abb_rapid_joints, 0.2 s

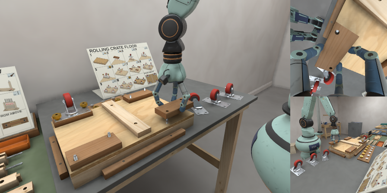R joints -24 17 132 -8 24 31, 311 144 99, 1 0 -100, 100 0 1, 64, tips 0 -50 147, 29 19 146, -29 19 146. Torso joints 277. Base. Camera -70 522 352, 76 -53 -39, -59 -81 -5
MoveAbsJ [-23.8,16.8,131.7,-8.1,24.2,31.2], vmax, fine, tool0;
g_MoveTo 63.7;
Set_thumb [0.0,-50.3,146.7];
Set_index [29.4,18.7,146.1];
Set_middle [-28.7,18.9,146.1];
Set_torso [277.0];
Set_base [0.0,0.0,0.0];

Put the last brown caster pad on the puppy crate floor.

MoveAbsJ [-23.6,19.0,131.8,-8.9,22.0,31.8], vmax, fine, tool0;
g_MoveTo 48.2;
Set_thumb [0.0,-39.3,145.7];
Set_index [30.1,11.7,145.5];
Set_middle [-28.7,11.0,145.1];
Set_base [-0.1,0.0,0.0];
